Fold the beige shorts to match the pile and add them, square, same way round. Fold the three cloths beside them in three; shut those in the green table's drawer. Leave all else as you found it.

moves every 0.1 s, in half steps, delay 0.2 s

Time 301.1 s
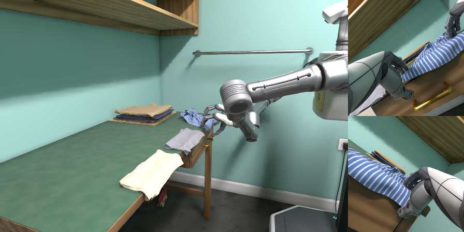C514 R555596606434572523432430524073t511506634i526595636m507595635r488597631e671562645 L543595550436571528566570472060t512490634i525412635m506415635r489409631e556536460

R514490485505500518500i499501500e506518491 L490496502507500517500m500494500
R512492486506500515500e506518491 L490498502506500513500
R511494488505500511500e503512493 L491498501505500511500
R510496490503500508500 L493498500503500508500
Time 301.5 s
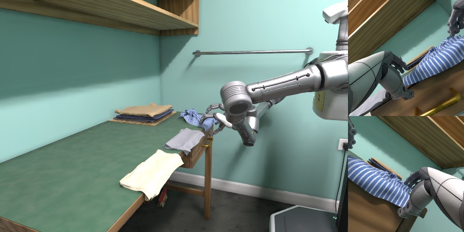C514 R557593604425562526442421521074t511505634i525596636m507596635r488597631e673565644 L541593551427561531556579475063t512489634i525409635m506410635r489409631e557538463

hold
hold
L502498499
hold
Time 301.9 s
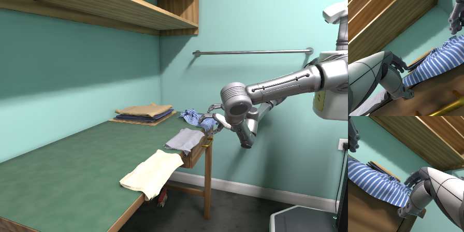C514 R559592602423558527446418519074t511505634i525596636m507596635r488597631e674567643 L540593551425558532553582477064t512489634i525409635m506409635r489409631e557539464

Rt500502500m500498500r500498500 Lt500498500i500502500m500502500r500502500
R499500498t501504500i500497500m500495500r500495500 L499500498t501495500i500505500m500505500r500505500
R499502498t501504500 L497502500
R499504498t501504500m500495500r500495500 L496504501t501496500i500505500m500505500r500505500
Rt501504500i500497500m500495500r500495500 Lt501496500i500505500m500505500r500505500
R499502498t501504500i500497500m500495500r500495500 L497502500t501496500i500505500m500505500r500505500
